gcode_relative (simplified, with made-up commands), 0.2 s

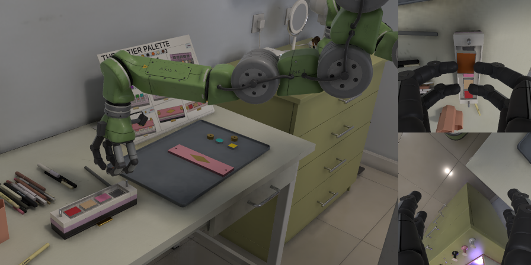R 436 -259 203, 0 0 -100, 60 80 0, 126, tips 18 -74 147, 18 74 147, -18 74 147, -18 -74 147. L 455 506 101, -2 12 -99, -99 -10 0, 20, tips 18 19 131, 18 -17 130, -18 -13 129, -18 14 129. Base. Camera -418 964 695, 69 -57 -44, -61 -79 6

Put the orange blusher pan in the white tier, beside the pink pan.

T1 G91 G1 X-0.1 Y0.4 Z0.1
T2 G91 G1 X-8.5 Y8.4 Z-14.5 A0.2 B-0.4 C2.0 S5.2
